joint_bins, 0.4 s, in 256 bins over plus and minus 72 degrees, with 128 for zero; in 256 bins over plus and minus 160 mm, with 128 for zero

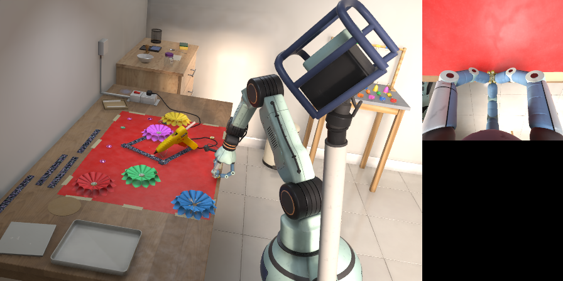R joints 62 36 103 33 36 31, 246 -446 756, 17 1 -99, -48 -87 -9, 12, tips 0 -15 131, 12 7 131, -12 7 132. Torso joints 158. Base. Camera 222 1124 1722, 4 -89 -45, -99 -11 13

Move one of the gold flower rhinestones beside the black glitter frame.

119 131 115 120 130 160 16 128 128 128 128 128 128 129 127 128 128 128 128 128
